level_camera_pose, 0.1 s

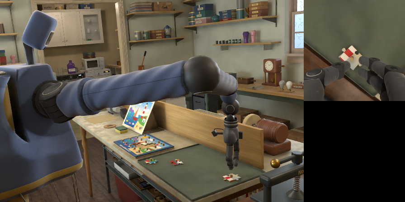R 317 580 1324, 0 100 2, 39 -1 92, 17, tips 0 -21 176, 15 19 178, -15 19 178. Base. Camera 656, -2 20 98, 100 8 0
R579645581500600502539499592017t500500500i500500500m500500500 B500500500

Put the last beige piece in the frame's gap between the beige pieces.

R580649580500600501539499592017i500501500
